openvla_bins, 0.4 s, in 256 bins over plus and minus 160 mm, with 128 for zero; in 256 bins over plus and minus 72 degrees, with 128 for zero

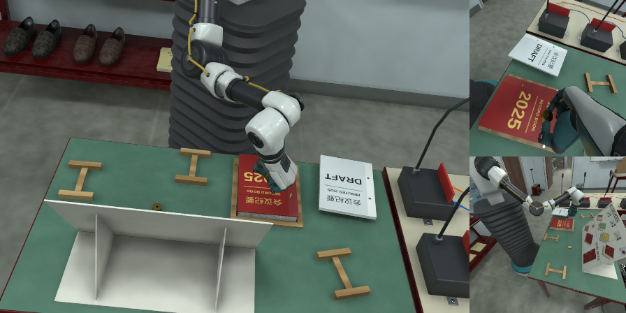R 80 55 1309, -42 38 83, 86 47 22, 10, tips 17 29 106, 18 64 107, 6 45 64, -10 42 57, -22 41 52. Base. Camera 991, 11 -74 -66

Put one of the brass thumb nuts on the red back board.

156 134 139 124 113 83 18 128 128 128 128 128 128 128 128 128 128 128 128 128 128 128 128 128 128
